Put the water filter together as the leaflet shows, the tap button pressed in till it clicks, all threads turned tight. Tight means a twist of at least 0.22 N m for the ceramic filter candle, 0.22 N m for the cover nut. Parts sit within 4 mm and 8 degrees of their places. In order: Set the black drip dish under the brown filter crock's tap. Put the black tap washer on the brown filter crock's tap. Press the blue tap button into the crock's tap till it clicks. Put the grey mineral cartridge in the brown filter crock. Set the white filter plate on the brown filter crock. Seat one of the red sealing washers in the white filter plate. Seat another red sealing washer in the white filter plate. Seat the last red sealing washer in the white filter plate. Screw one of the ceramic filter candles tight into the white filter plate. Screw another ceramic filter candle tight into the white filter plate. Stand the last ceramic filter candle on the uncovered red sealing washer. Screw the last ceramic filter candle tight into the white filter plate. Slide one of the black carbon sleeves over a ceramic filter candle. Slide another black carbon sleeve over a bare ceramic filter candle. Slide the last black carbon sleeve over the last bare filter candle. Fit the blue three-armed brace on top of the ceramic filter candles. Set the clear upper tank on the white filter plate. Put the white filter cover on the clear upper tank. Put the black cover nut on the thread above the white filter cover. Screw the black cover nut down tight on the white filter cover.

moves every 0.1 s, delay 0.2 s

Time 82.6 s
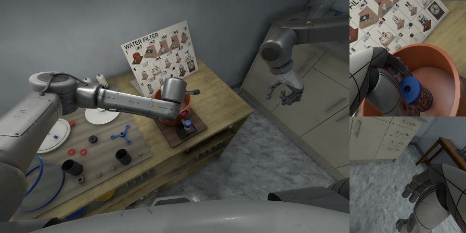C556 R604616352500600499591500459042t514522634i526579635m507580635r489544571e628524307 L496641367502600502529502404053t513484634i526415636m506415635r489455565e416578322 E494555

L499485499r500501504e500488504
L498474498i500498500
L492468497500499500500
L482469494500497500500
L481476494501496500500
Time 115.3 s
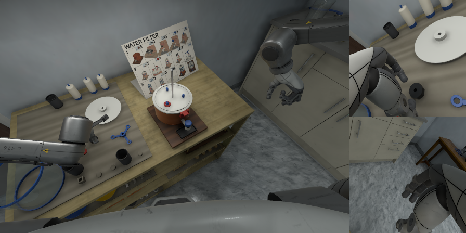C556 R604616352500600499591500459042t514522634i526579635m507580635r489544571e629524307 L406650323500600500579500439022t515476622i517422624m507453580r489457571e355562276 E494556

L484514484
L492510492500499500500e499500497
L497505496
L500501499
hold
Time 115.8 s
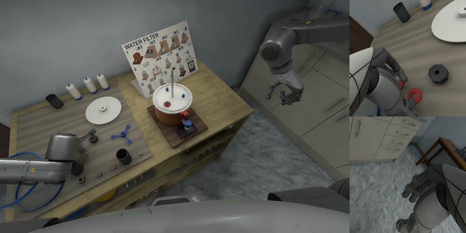C556 R604616352500600499591499459042t514522634i526579635m507580635r489544571e629524308 L396658314500600500583500444022t515476622i517422624m507453580r489457571e350562264 E494556

L500499499
hold
hold
hold
L501500500
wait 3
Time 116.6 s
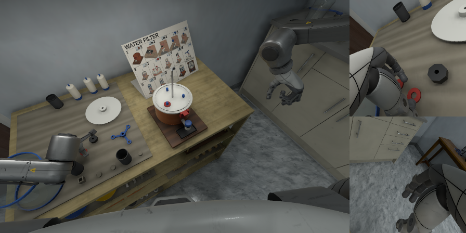C556 R604616352500600499591499459042t514522634i526579635m507580635r489544571e629524308 L396659314500600500583500444022t515476622i517422624m507453580r489457571e350562264 E494556

L500502499
L500505499
L500509499
L500512499
L500510499
L499507499
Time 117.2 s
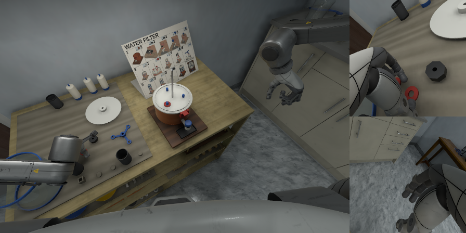C556 R604616352500600499591500459042t514522634i526579635m507580635r489544571e629524308 L396662314500600500583500444022t515476622i517422624m507453580r489457571e351564265 E494555

hold
hold
Lt500498500i500502500
Lt501495500i501505500
Lt501495500
Lt501495500i501505500
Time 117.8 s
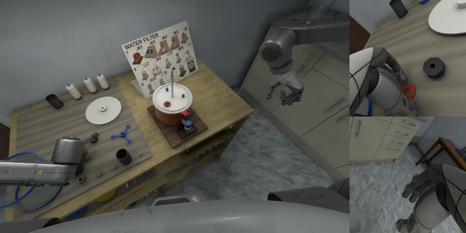C556 R604616352500600499591500459042t514522634i526579635m507580635r489544571e629524308 L396664314500600500583500444022t515476622i517423623m507453580r489457571e351566265 E494556

Lt501495500i500505500
Lt501495500i500505500
Lt500499500i499500500
Lt500497499i500503499m500500499r500500499
L500500499t500495498i501505497m500500496r500500497
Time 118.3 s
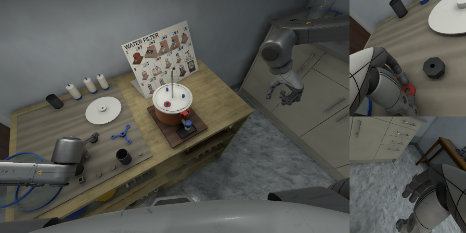C556 R604616352500600499591500459042t514522634i526579635m507580635r489544571e629524308 L396664314500600500583500444012t516469623i518429624m507453580r489457571e351566265 E494555

L500497499t500496499i501505498
L500493499t500495499i501506498m500500497r500500497
L500487499t500495499m500500497r500500497
L500483499t500494498m500500497r500500497
L500485500t500494498m500500497r500500497
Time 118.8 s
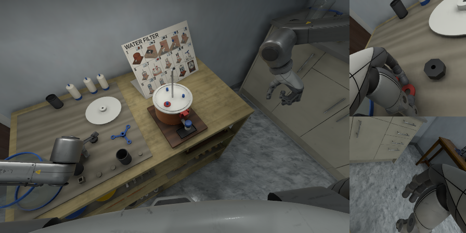C556 R604616352500600499591499459042t514522634i526579635m507580635r489544571e629524308 L396662314500600500583500444011t516469623i518430623m507453576r489457568e351566265 E494555

L500490500t500494498m500500497r500499497
L500495499
L500498499t500495498m500499497r500499498
hold
Lt500495499r500498499
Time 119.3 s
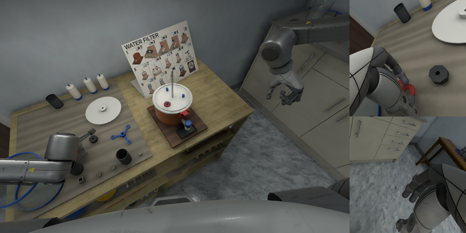C556 R604616352500600499591499459042t514522634i526579635m507580635r489544571e629524308 L396657314500600500583500444011t516469622i518430624m507453571r489456563e350562263 E494555

L500499500t500495499i501505498
L502496502500501501500t500497500i501503499m500501501r500499501
L505492505500503501500t500497499m500501503r500501502e503495510
L512487514500507500500t500497499r500501502e504492514
L519483524500511500500t500497499r500501502e506495517
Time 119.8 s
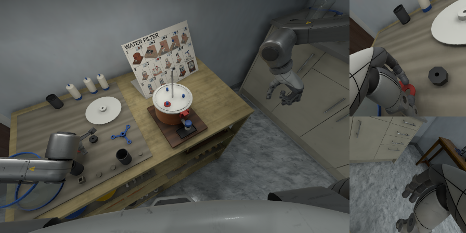C556 R604616352500600499591499459042t514522634i526579635m507580635r489544571e629524308 L396656315500600500582500443012t516469623i518430624m507452570r489454563e350562264 E494555

L527482533500515500500e509497523
L533482539500518500500e512496529
L536481541500519500500e514495531
L538481540500520499500e515493530
L539480538500520499500t500496499i500504499m500500501e517493530
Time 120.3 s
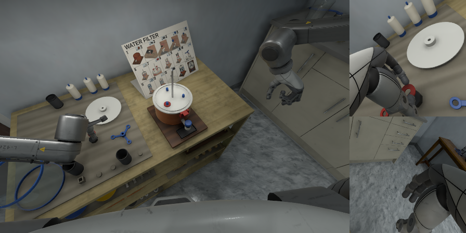C556 R604616352500600499591499459042t514522634i526579635m507580635r489544571e629524308 L410647331499600500565500424011t517469622i518430624m507453572r489455565e354559275 E494556

L540480537501520500500t500496499e518493530
L542481535501521500500t500495499i500505498m500500499r500500499e518490529
L544481533501521499500t500494499i501506498r500499498e521491529
L545481530501520499500t500494499m500499497e522491528
L546480527500520499500t500494498r500499498e523490527
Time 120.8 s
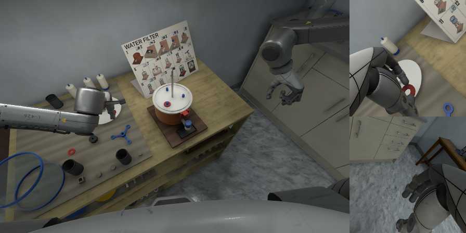C556 R604616352500600499591499459042t514522634i526579635m507580635r489544571e629524307 L432637353499600500531500405011t516469622i518430624m507453572r489455564e363554291 E494556

L548480525500521499500t500494498e527490528
L550481523501521499500e528491527
L551483520501521499500e530491527
L552485518500520499500e532490526
L553486517500520499500e534491525
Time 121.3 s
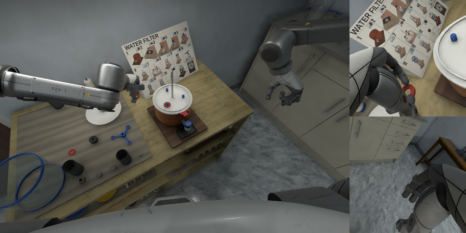C556 R604617352500600499591499459042t514522634i526579635m507580635r489544571e629524308 L459628367499600500492500400011t517468623i518430624m507452570r489454562e377549307 E494555

L552491514501519499500e534495523
L545497511501517499500
L535502509501514499500
L522504506501509499500
L511504502500504499500
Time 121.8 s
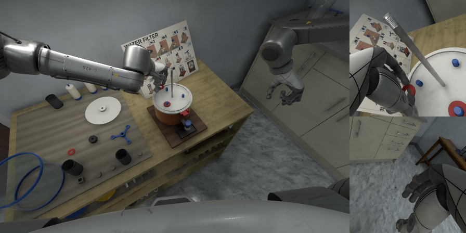C556 R604616352500600499591500459042t514522634i526579635m507580635r489544571e628524307 L486623376499600500458500409011t517468623i518430624m507452570r489454562e395544319 E494556

L503503499500501499500t500495499i501505498
Lt500497499i500504498m500501501r500500501
Lt500497499m500501502r500501502
Lt500497499
Lt500496499m500500502r500501502
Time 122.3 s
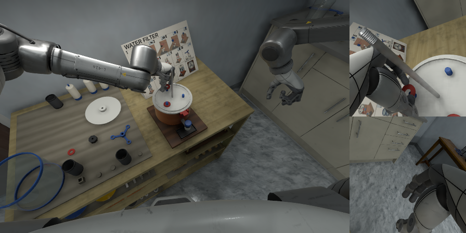C556 R604616352500600499591500459042t514522634i526579635m507580635r489544571e629524307 L491625377500600500452500412011t516469623i518430624m507452571r489454563e400545322 E494556

hold
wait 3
L499501499
L499504499
L499506498
L499508498500501500500
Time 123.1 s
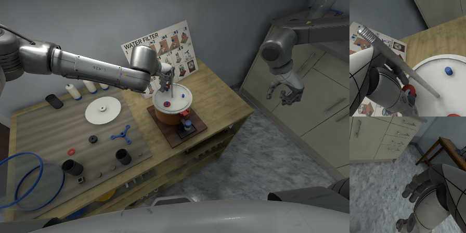C556 R604616352500600499591500459042t514522634i526579635m507580635r489544571e628524307 L491625377500600500452500412011t516469623i518430623m507452573r489455565e400546322 E494556

L499509499
L499509499
L499506499
L499503499
hold
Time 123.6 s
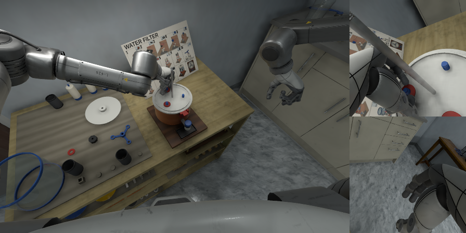C556 R604616352500600499591500459042t514522634i526579635m507580635r489544571e628524307 L491630377500600500451500413011t516469623i518430623m507452573r489455565e400550322 E494555

hold
hold
Lt500498499i500502499
Lt500501500i500501500
Li500499500
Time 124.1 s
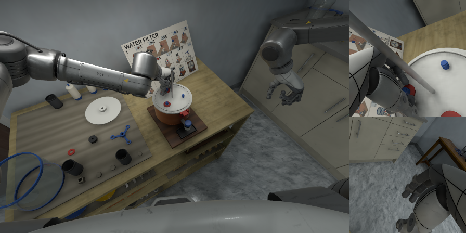C556 R604616352500600499591500459042t514522634i526579635m507580635r489544571e628524307 L491631377500600500451500413011t516469623i518430623m507452573r489455565e400550322 E494556

Lt500501500
Lt500501500i500498500
Lt499504500i499495500m500500503r500501503
Lt499506500i499494500m500500505r500501505
Lm500500506r500501505
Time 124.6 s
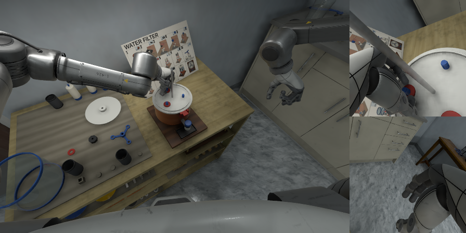C556 R604616352500600499591500459042t514522634i526579635m507580635r489544571e628524307 L491631377500600500451500413013t516470623i518429623m507453573r489455565e400550322 E494555

hold
Lt500500499r500500502
L499497498t500501499i500499500
L499493498t500501500m499500501
L496488497500498500500e499491500
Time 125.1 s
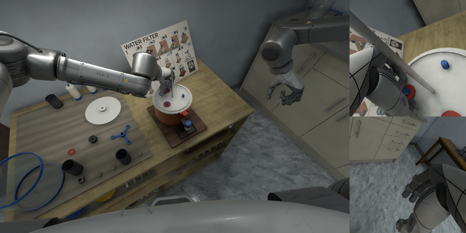C556 R604616352500600499591500459042t514522634i526579635m507580635r489544571e628524307 L491631377500600500451500413021t515475622i517423623m507453579r489457571e400550322 E494556

L490484494500495500500e495487499
L481484488500491501500t500499500e488489495
L469488481501485502500e480494490
L459495475501481502500e475500487
L452504471500477502500e474506485
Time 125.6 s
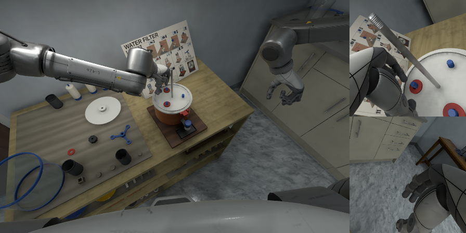C556 R604616352500600499591500459042t514522634i526579635m507580635r489544571e628524307 L485624374499600501461500408022t515476622i517422624m506453580r489456571e396546320 E494555

L450510470500476503500e476509484
L450515470500476504500e478512484
L450517470499475504500e480512484
L450518470499475503500e482512484
L450519471499476503500
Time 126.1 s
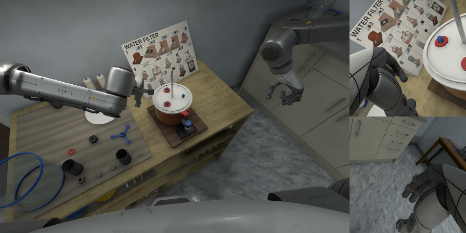C556 R604616352500600499591500459042t514522634i526579635m507580635r489544571e629523307 L459628359494600501504501400022t515476622i517422624m506453580r489456571e382548311 E494556

L450520470498476504500
L450519470498475504500e483510482
L449519471498475503500
L450519471498475503500
L450520471498476503500e485508479
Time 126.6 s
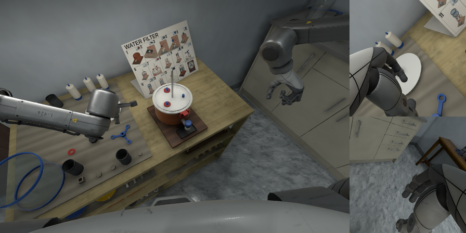C556 R604616352500600499591500459042t514522634i526579635m507580635r489544571e629524307 L432638343491599495548500412022t515476622i517422624m506453580r489456571e370555300 E494556

L449520471497476503500
L449519470497475503500
L450518471497475503500
L450519471497476502500e487501477
L453518473498478502500e488497479
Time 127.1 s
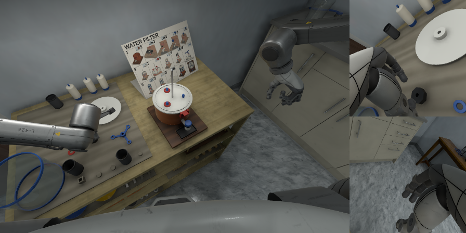C556 R604616352500600499591500459042t514522634i526579635m507580635r489544571e629524307 L405649327491599487582500443022t515476622i517422624m506453580r489456571e360559285 E494555

L458516477498480502500
L468513481498484501500
L480509488499490501500
L489504493499495501500
hold
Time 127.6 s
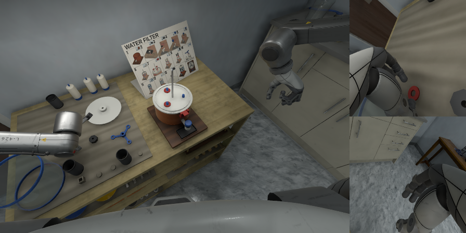C556 R604616352500600499591500459042t514522634i526579635m507580635r489544571e629524308 L383658315495598481597500476022t515476622i517422624m506453580r489456571e353558273 E494555

hold
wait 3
L501500500
hold
hold
hold
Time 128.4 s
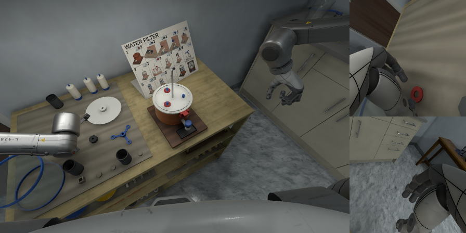C556 R604616352500600499591499459042t514522634i526579635m507580635r489544571e629524308 L382659314495598480598500479022t515476622i517422624m506453580r489456571e353559272 E494555

L500502499
L500505499
L500510499
L500513500
L500511500501500499500
L500506499
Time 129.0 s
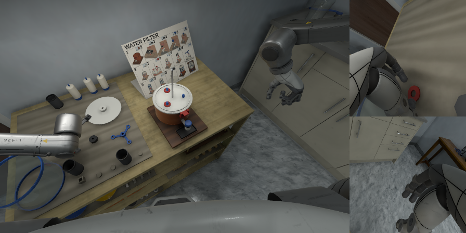C556 R604616352500600499591500459042t514522634i526579635m507580635r489544571e629524308 L382661314495598479598500479022t515476622i517422624m506453580r489456571e353561273 E494555

L500502498
L501501499500500500500
hold
Lt500498500i500501501
L500501499t501495500i501504501
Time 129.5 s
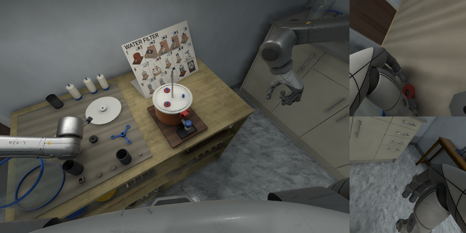C556 R604616352500600499591500459042t514522634i526579635m507580635r489544571e629524308 L382664314496598480598500479022t515476622i517422623m506453580r489456571e354563273 E494555

hold
Lt501495500i501505500
Lt501495500i501505500
Lt501495500i501505500
Lt501495500i500505500
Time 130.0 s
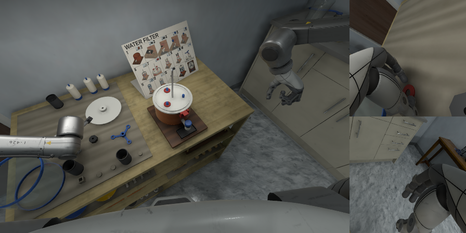C556 R604616352500600499591500459042t514522634i526579635m507580635r489544571e629524308 L381664315495598480598500479015t516470622i517425623m506453580r489456571e354563273 E494556

L501501498t501495500
Lt500499500i500501500
Lt500496499i500504499m500500498r500500498
Lt500495498i501505498m501500496r500500497
L501498498t500495498i501506498r500500497
L501494498t500495498m500500497r500500497
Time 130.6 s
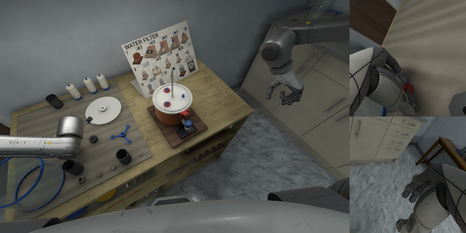C556 R604616352500600499591500459042t514522634i526579635m507580635r489544571e629524308 L381664314496598480598500479010t517466623i517427623m506453579r489456570e354563273 E494555

L500487499t500495499m500500497r500500497e499489502
L500483499t500497499i500504499m500500497r500500497
L500485499m500500497r500499498
L500490499m500500499
L500495500
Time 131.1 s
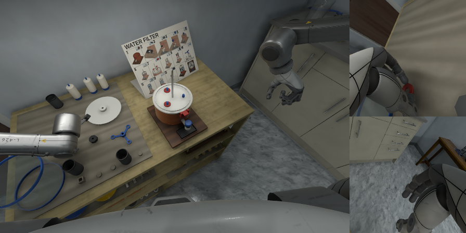C556 R604616352500600499591499459042t514522634i526579635m507580635r489544571e629524308 L382659314496598480598500479010t517466623i518427623m507453574r489456565e353559273 E494556

hold
hold
L500499499
L501498499
L504494502500502500500
L509490506500504500500
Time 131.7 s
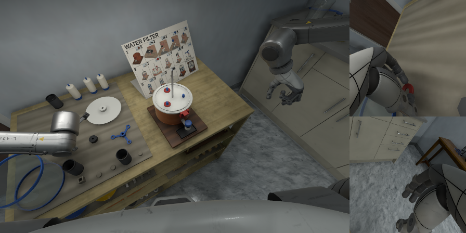C556 R604616352500600499591499459042t514522634i526579635m507580635r489544571e629524308 L382657314496598480598500479010t517466623i518427623m507453573r489455565e353557272 E494555

L518483513500507500500
L528475520500511500500
L536470526500514500500
L540468529500516500500e517492531
L543467529500518500500e519488533
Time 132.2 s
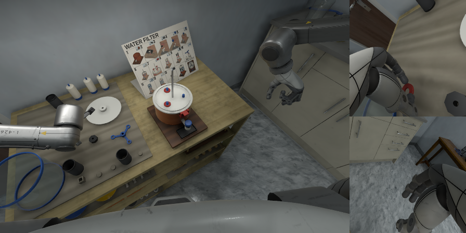C556 R604616352500600499591499459042t514522634i526579635m507580635r489544571e629524308 L390650320494598481595500468010t517466623i518427623m507453573r489455565e355556277 E494556

L544467529500518500500
L544467528500518500500
L545467527500518500500
L545467525500517500500
L546467524500517500500e526484529
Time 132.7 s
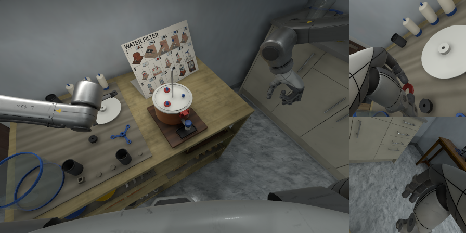C556 R604616352500600499591499459042t514522634i526579635m507580635r489544571e629524307 L412632337487598484579500439010t517466623i518427623m507453573r489455565e364550293 E494556

L547467522500518499500e526481526
L547466521500518499500e528481524
L547466519500518500500e529482523
L548466517500518500500e529483521
L549467516501518499500e530483519
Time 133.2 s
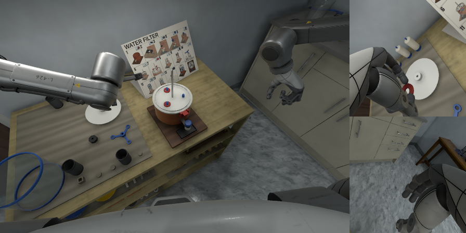C556 R604616352500600499591499459042t514522634i526579635m507580635r489544571e629524307 L438614350482598488555500416010t517466623i518427623m507453573r489455565e378541308 E494556

L550467514501518499500e530481517
L550466512500518499500
L550467510500518499500t500496499i501504499
L550469509501518499500t500496499
L551472508501518499500t500495499i501505499m500500499
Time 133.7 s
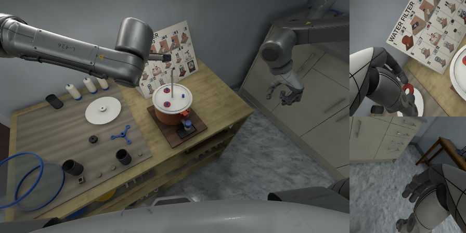C556 R604616352500600499591500459042t514522634i526579635m507580635r489544571e628524307 L465596360479598495523500403010t517466623i518427623m507453573r489455565e395531318 E494556

L554479507500518499500t500494498r500499499e535491512
L555488506500519499500t500494498i501506498m500500498r500499498e536495511
L551501505501518499500t500494498e532504510
L544514504501515499500t500494498m500499498r500500498
L530530503501511498500t500494498
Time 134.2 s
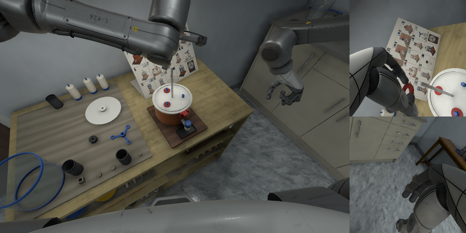C556 R604616352500600499591500459042t514522634i526579635m507580635r489544571e628524307 L495583365478598502488499401010t517466623i518427624m507453572r489455564e414524325 E494555

L516544501501506498500t500494498
L505555500t500494498e507537505
Re499501502 L500560499500501499500t500494498
L498557498t500494498
L497548498t500494498
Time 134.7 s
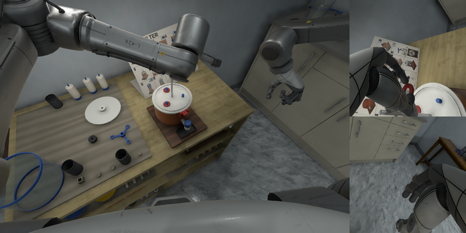C556 R604615352500600499591500459042t514522634i526579635m507580635r489544571e628523307 L510600367479598506471500404010t517466623i518427624m507452570r489455562e425535329 E494555

L497537498t500494498
L498522499t500494498
L498510498t499495499i500505498
Lt499496499i500504499m500501501r500500501
Lt499496499m500501502r500500502
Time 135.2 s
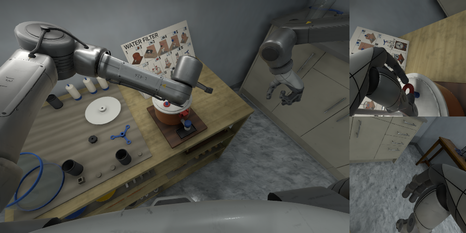C556 R604616352500600499591500459042t514522634i526579635m507580635r489544571e628524307 L510624367480598506470500404010t517466622i518427624m507452570r489455562e426552329 E494555

Lt500496499m500501503
Lt500496499r500501502
hold
Lt500496498i501504498
L498499498t500496498
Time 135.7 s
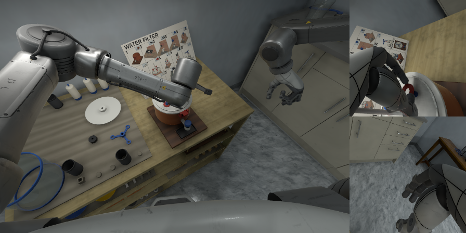C556 R604616352500600499591500459042t514522634i526579635m507580635r489544571e628524307 L510625367480598506470500404010t517466623i518427624m507453573r489455564e426552329 E494556

Lt500496499
Lt499496499
Lt499496499
Lt499496499
L499500499t499496499
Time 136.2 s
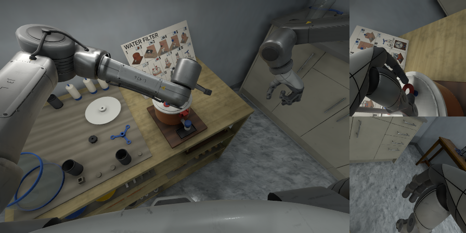C556 R604616352500600499591500459042t514522634i526579635m507580635r489544571e628524307 L510625367480598506471500404010t517466623i518427623m507453573r489456565e425552329 E494556

L499501499t499496499
L500501499t499496499
L500501498t499496499
L499502498t499496499
L499502499t499496498
L499503499t499496498
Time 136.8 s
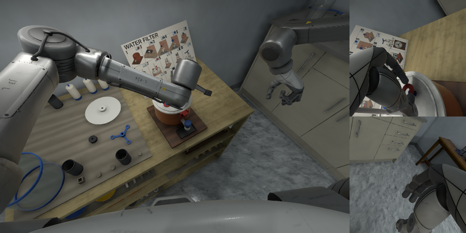C556 R604616352500600499591500459042t514522634i526579635m507580635r489544571e628524307 L510626367480598506471500404010t517467623i518428623m507453573r489456565e426553329 E494555

L499505499t499496498
L499506499t499496499
L499507499
L499506498
L499504498t499496499
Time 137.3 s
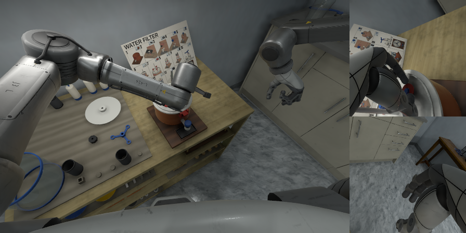C556 R604616352500600499591500459042t514522634i526579635m507580635r489544571e628524307 L510629367480598506470500404010t517467622i518428623m507453573r489456565e426555329 E494555

Lt499496499
L499500499t499496499
Lt499496499
Lt500496498
Lt500495498i500503499
